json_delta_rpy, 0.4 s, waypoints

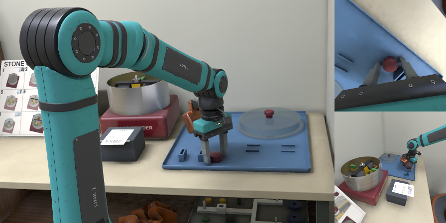R 452 -381 781, 0 0 -100, -44 90 0, 56. Camera -727 -94 1369, 93 -13 -34, -17 -98 -11

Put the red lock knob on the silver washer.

{"arm": {"position": {"x": 0.3, "y": 0.2, "z": -1.4}, "rotation": {"roll": 0.0, "pitch": 0.1, "yaw": 0.0}, "grip": 0.14}}
